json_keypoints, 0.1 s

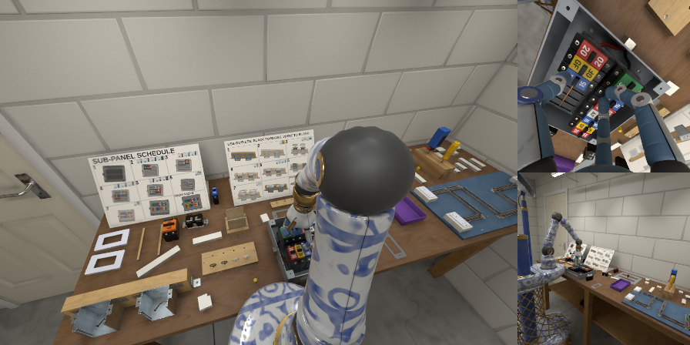R 354 -96 989, -2 0 -100, 99 12 -2, 40, tips 0 -60 147, 10 6 146, -10 6 147. Base. Camera 21 130 1624, 72 -18 -67, -25 -97 0
{"arm": {"points": [357.3, -96.2, 1108.6, 324.8, -100.1, 989.3, 384.0, -92.7, 987.9], "thumb": [0.0, -60.1, 146.7], "index": [10.0, 6.0, 146.3], "middle": [-10.1, 5.8, 146.6]}, "base": [0.0, 0.0, 0.000]}

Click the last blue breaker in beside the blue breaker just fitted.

{"arm": {"points": [377.0, -79.1, 1115.4, 345.7, -88.3, 996.1, 402.7, -71.3, 994.7], "thumb": [0.0, -60.7, 146.9], "index": [10.3, 6.3, 146.3], "middle": [-10.6, 6.3, 146.3]}, "base": [0.1, 0.0, 0.000]}
